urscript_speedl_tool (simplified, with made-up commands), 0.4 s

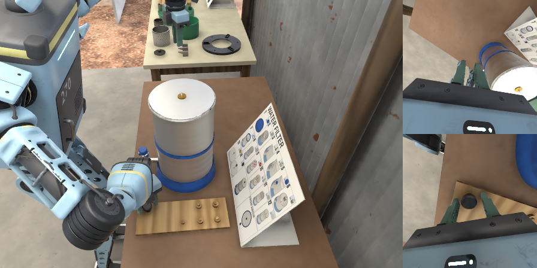R -199 930 598, -1 100 0, 80 0 60, 50. L -90 530 1039, 0 100 0, 47 0 -88, 20. Base. Camera 962, -1 69 72, 100 1 0

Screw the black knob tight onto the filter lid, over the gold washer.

right: speedl(in_tool([-0.001, -0.001, 0.003, 0.00, 0.00, 0.00]), a=5)
right: rq_move(231)
left: speedl(in_tool([0.000, 0.000, 0.000, 0.00, 0.00, 0.00]), a=5)
left: rq_move(209)
set_base([0.000, 0.000, 0.000])
